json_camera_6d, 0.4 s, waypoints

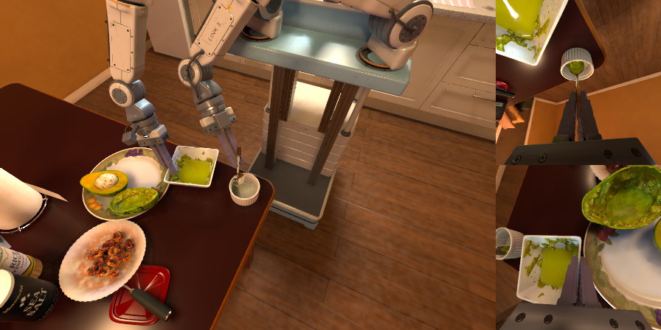R -234 16 701, 27 82 51, -93 10 34, 4. L -29 -9 616, 40 88 26, 82 -47 32, 8. Camera 626, -1 -58 -81
{"right": {"position": [-0.234, 0.016, 0.701], "rotation": [-0.233, 0.565, -0.792, -0.934, 0.096, 0.343], "gripper": 0.004}, "left": {"position": [-0.029, -0.009, 0.616], "rotation": [-0.405, -0.088, 0.910, 0.824, -0.465, 0.322], "gripper": 0.008}}

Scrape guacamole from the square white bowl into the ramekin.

{"right": {"position": [-0.234, 0.016, 0.701], "rotation": [-0.230, 0.565, -0.793, -0.937, 0.094, 0.338], "gripper": 0.000}, "left": {"position": [-0.032, -0.015, 0.615], "rotation": [-0.406, -0.088, 0.910, 0.824, -0.466, 0.323], "gripper": 0.000}}
